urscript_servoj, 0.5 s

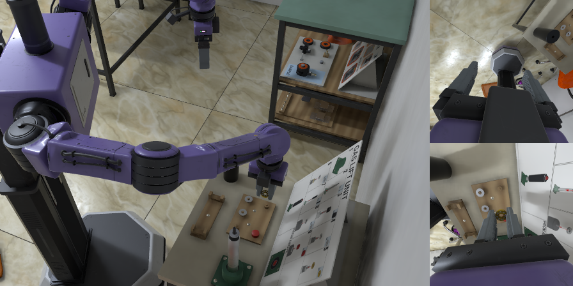R joints 99 27 58 71 85 79 -48, 603 -183 124, 1 0 -100, 90 -43 1, 23. L joints 162 18 26 109 -6 -75 55, 449 164 351, 0 0 -100, 0 -100 0, 94. Torso joints 750. Base. Camera 429 -909 1106, 3 68 -73, 100 -6 -1
servoj([1.7314, 0.4684, 1.0163, 1.2417, 1.4879, 1.3763, -0.8399]) # right
rq_move(193) # right
servoj([2.8275, 0.3185, 0.4526, 1.9111, -0.0966, -1.3141, 0.9536]) # left
rq_move(0) # left
set_torso([0.750])
set_base([0.000, 0.000, 0.0000])

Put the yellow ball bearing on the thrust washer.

servoj([2.0438, 0.7744, 0.9502, 1.5535, 1.4581, 1.5679, -0.9551]) # right
rq_move(252) # right
servoj([2.8283, 0.3181, 0.4527, 1.9117, -0.0971, -1.3134, 0.9541]) # left
set_base([0.000, 0.000, -0.0001])
